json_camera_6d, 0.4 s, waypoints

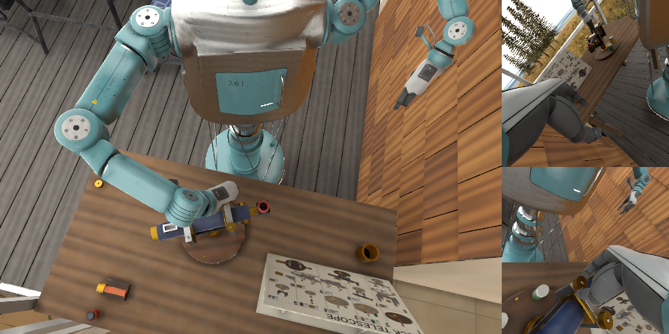R -74 95 912, -3 34 94, 86 -48 20, 8, tips 8 30 123, 17 62 125, 7 44 68. L 462 -209 958, -2 35 94, 56 -77 30, 33, tips 15 -14 124, 15 -80 125, 6 -44 74. Base. Camera 1122, 2 -34 -94
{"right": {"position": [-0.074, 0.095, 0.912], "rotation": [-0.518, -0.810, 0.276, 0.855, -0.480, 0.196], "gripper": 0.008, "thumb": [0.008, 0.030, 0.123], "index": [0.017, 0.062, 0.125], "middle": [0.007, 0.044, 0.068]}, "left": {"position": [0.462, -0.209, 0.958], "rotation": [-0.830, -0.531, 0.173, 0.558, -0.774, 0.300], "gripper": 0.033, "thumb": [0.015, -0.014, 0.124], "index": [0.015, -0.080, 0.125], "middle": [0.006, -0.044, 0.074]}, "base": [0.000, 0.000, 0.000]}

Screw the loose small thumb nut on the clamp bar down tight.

{"right": {"position": [-0.074, 0.095, 0.911], "rotation": [-0.352, -0.883, 0.310, 0.936, -0.322, 0.145], "gripper": 0.000, "thumb": [0.024, 0.066, 0.107], "index": [0.023, 0.027, 0.107], "middle": [0.007, 0.044, 0.064]}, "left": {"position": [0.462, -0.209, 0.958], "rotation": [-0.830, -0.531, 0.174, 0.558, -0.774, 0.299], "gripper": 0.033, "thumb": [0.015, -0.014, 0.124], "index": [0.016, -0.080, 0.125], "middle": [0.006, -0.044, 0.074]}, "base": [0.000, 0.000, 0.000]}
